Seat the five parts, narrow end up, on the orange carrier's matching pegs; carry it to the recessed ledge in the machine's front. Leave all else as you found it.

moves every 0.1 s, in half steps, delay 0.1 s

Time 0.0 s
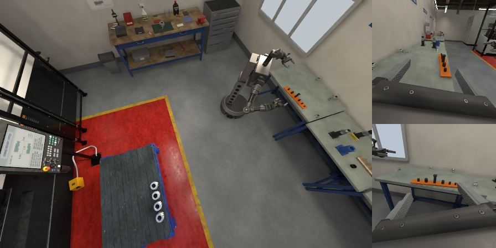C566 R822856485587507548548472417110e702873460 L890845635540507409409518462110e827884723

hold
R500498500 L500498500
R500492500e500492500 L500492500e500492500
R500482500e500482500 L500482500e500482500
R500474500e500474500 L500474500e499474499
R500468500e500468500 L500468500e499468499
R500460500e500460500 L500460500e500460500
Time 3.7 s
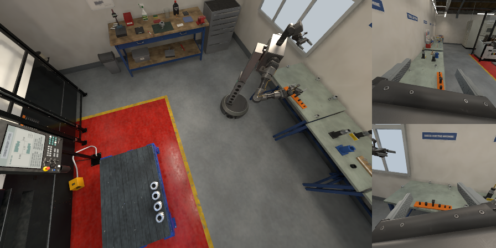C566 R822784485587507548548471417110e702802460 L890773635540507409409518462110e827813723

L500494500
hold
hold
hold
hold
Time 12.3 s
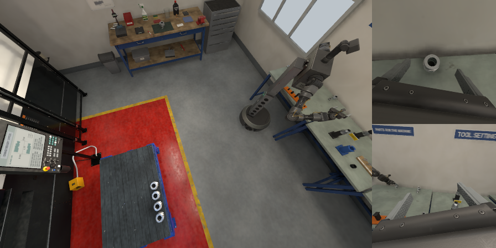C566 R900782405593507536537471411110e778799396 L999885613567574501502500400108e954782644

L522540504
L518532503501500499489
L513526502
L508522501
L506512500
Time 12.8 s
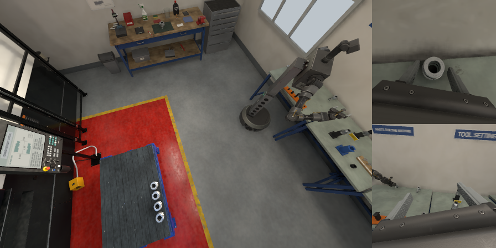C566 R900782405593507536537472411110e778799396 L999896614567574501502500400068e956793637

hold
hold
L500498500500500500460
L500498500500500500460
L500500500500500500460
L500500500500498500460
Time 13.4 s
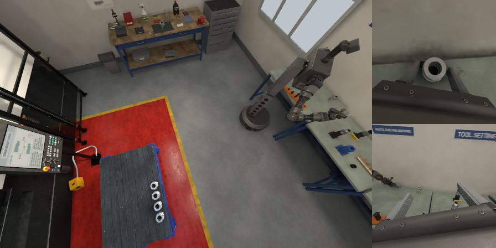C566 R900782405593507536537472411110e778799396 L999897614567574501501500400061e956793637

L500500500500500500490
L500500500500500500490
L500500500500500500490
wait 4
L501478499
L500456497499502501500
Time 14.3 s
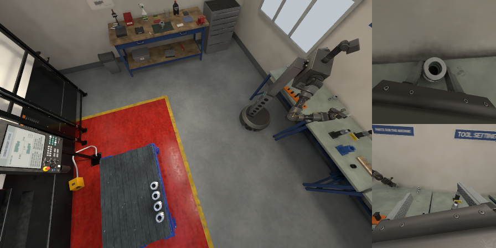C566 R900782405593507536537472411110e778799396 L999897614567574501502500400051e956793637

L494438490499506501500
L479438479500512500500
L464454462500524497500
L452478449499534499500
L444490443500536500500
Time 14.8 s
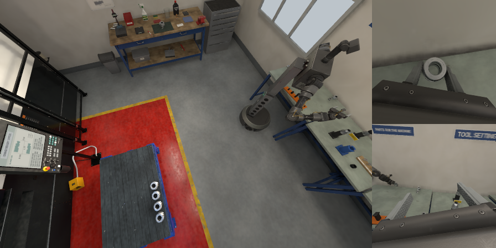C566 R900782405593507536537471411110e778799396 L999884608566575492488500401051e954782643

L443492441500538500500
L441494440499538499500
L440492441499538499500
L440492441500538500500
L441492443500538500500
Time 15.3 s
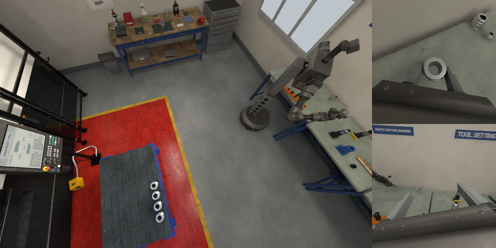C566 R900782405593507536537472411110e778799396 L999883592560574470455500411051e952779647

L441492443499536499500
L441492443499536499500
L438494442499538501500
L438492442499538501500
L438492442500538500500e507500493
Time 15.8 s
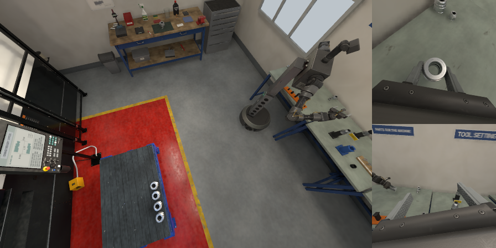C566 R900782405593507536537472411110e778799396 L994881577545574451427500432051e951779647

L440492444500536500500e509502492
L438492445500536500500e506506492
L435494445500538500500e506508492
L437492444497538500500e508512488
L438492445499538501500e509512486
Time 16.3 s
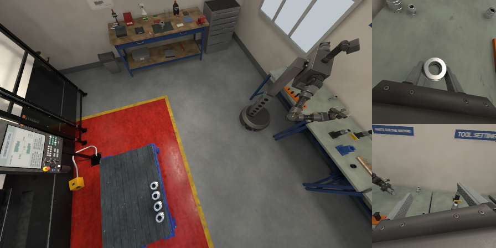C566 R900782405593507536537472411110e778799396 L975880560524574437406500465051e953781645

L438492448500538500500e512512484
L440492447500536500500
L437492446500536500500
L437490446500538500500
L438492448500538500500
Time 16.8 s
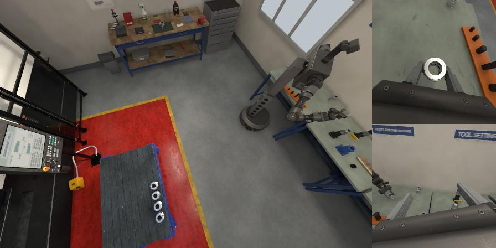C566 R900782405593507536537472411110e778799396 L958878545500575433400500499051e957785639

L437492446499538501500
L438492448499536501500
L437492449500538500500
L438492451499538499500
L438492451500536500500
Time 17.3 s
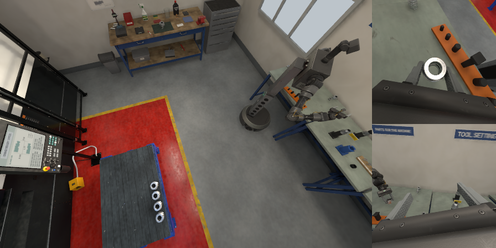C566 R900782405593507536537472411110e778799396 L943877532479574437405500531051e962791631

L438492451500536500500e531522435
L438492451500538500500
L441494451500538500500
L443498454500536500500
L450506461499536501500
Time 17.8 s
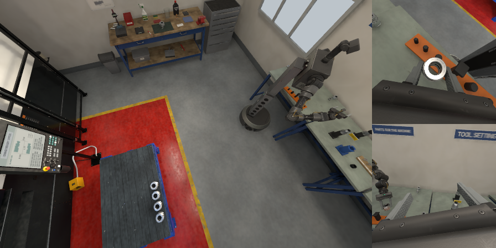C566 R900782405593507536537472411110e778799396 L926876519459574447421500562051e969798613

L458516470499538501500
L469520480500536500500
L477522486500530500500
L484518490500522500500
L489512496500514500500
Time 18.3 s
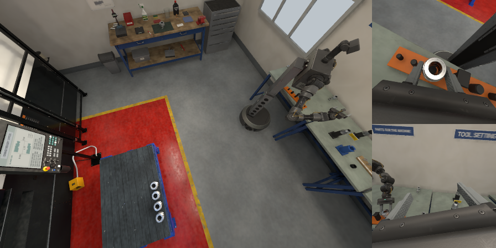C566 R900782405593507536537472411110e778799396 L917881512444574463444500583051e973804593

L495506497500508500500
hold
hold
L501496501
L501498501
L499506501
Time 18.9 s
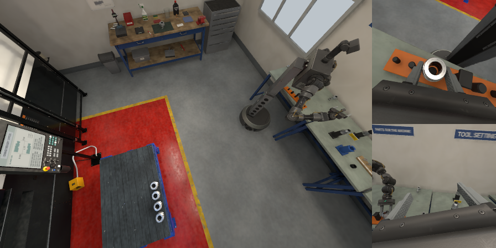C566 R900782405593507536537472411110e778799396 L916883512442574466449500586051e973805589

L496516501
L496522501
L499524501
L500526500
L501528501
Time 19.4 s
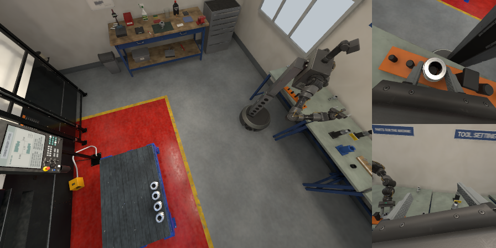C566 R900782405593507536537472411110e778799396 L915889512442574465449500586051e971808588

L500526503
L500524503500500500514
L500514503500500500511
hold
hold
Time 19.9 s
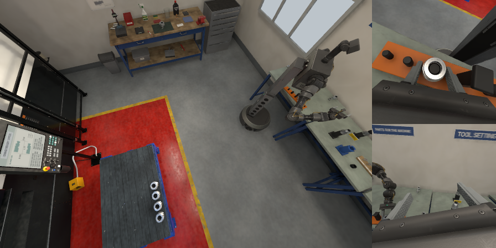C566 R900782405593507536537472411110e778799396 L915894512442574465449500586062e969810587

hold
hold
L500478500
L501454499
L513440499501494499500
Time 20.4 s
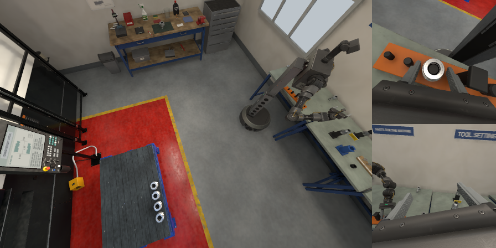C566 R900782405593507536537472411110e778799396 L915890512442574465449500586062e970809588

L528442502501488499500
L548462503500478500500
L564488503501468501500
L575500503501462501500
L576504505500462500500
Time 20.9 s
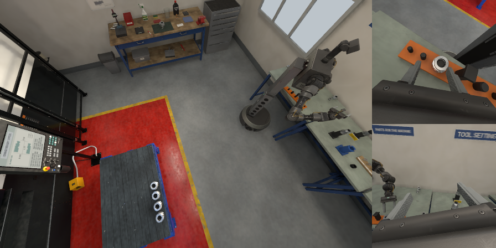C566 R900782405593507536537472411110e778799396 L927881512450575456433499574062e973802597

L579504502501460499500
L579504502501460499500e496486535
L581504504500462500500
L579504505500462500500
L578502506503462500500
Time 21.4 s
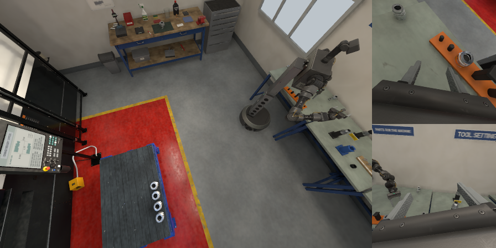C566 R900782405593507536537472411110e778799396 L948882513469575442411499545062e971799607

L580502506503462500500
L579504505501462499500
L579504505501460499500
L578502506501462499500
L579502508501462499500
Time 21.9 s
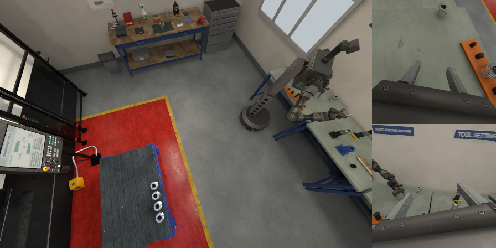C566 R900782405593507536537472411110e778799396 L970883515492576436401498511062e969798613

L579504508501462499500
L580504506500462500500
L579504508500462500500
L580502509501460499500
L577504509503462500500
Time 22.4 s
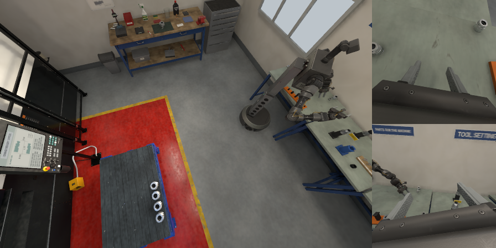C566 R900782405593507536537472411110e778799396 L992884517515577438403498475062e969799613

L577504509503462500500
L579502511501462499500
L579502511501462499500
L579504511503462500500
L577502512503462500500
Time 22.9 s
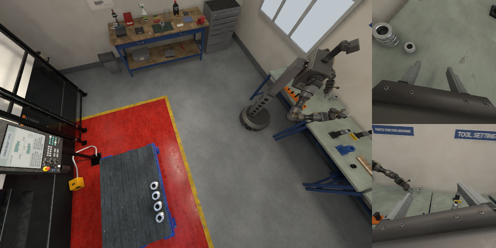C566 R900782405593507536537472411110e778799396 L999885519535578448418499442062e969801609

L572502512501464499500
L562502509501468499500
L546502507501476499500
L531502505501484499500
L517500504501490499500
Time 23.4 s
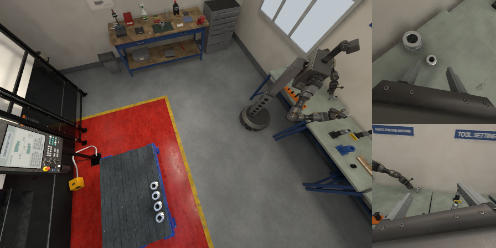C566 R900782405593507536537472411110e778799396 L999885522548579461437500422062e971803601

hold
L500498500500500500500
hold
hold
L509520492500500500497
L518538484500500500492
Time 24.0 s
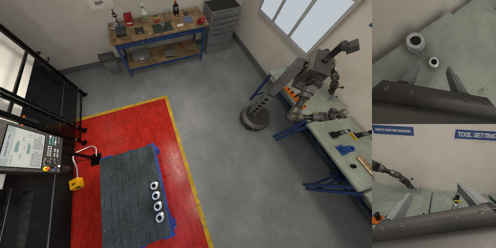C566 R900782405593507536537472411110e778799396 L999885522550579463440500420062e971803600

L520546480
L521542481500500500489
L516536485
L513524491
L506514495
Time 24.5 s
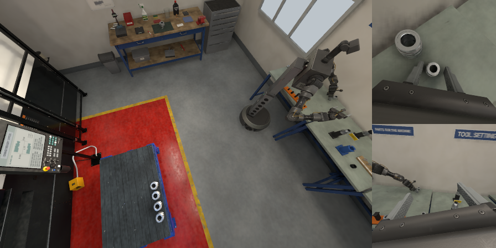C566 R900782405593507536537472411110e778799396 L999897517549579463439500420050e971809588

hold
L500500500
L501498501500500500460
L500500500500500500460
L500500500500500500460
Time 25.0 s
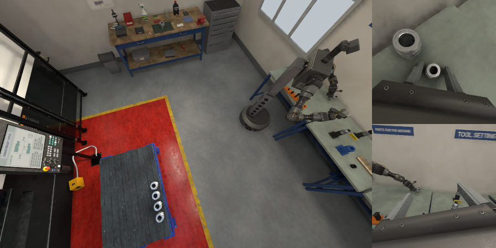C566 R900782405593507536537472411110e778799396 L999898517549579463440500420042e970810586

L500500500500500500465
hold
hold
L500478500
L497454500501502501500
L479440494501506501500
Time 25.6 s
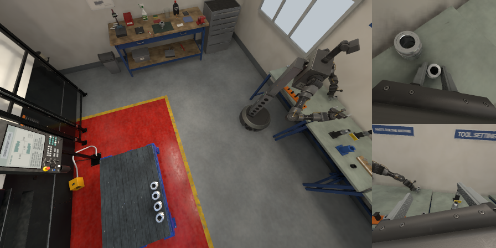C566 R900782405593507536537472411110e778799396 L999894517549579463439500420033e971809587

L454442487500512500500
L425458476500520500500
L403482468500526500500
L390496466500530500500
L390498466499530501500
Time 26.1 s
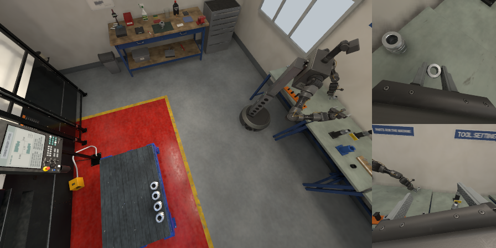C566 R900782405593507536537472411110e778799396 L999884511542579456427501431033e972804597

L391498468499528501500
L389498468499530501500e495504507
L387496466500530500500
L389496465500530500500
L390498466500530500500
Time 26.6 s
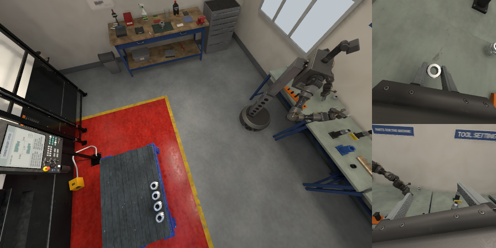C566 R900782405593507536537472411110e778799396 L989884502529579446411500454033e970805601

L391496468499530501500
L389496468499530501500
L390496469500528500500
L387496469500528500500
L389496468500528500500
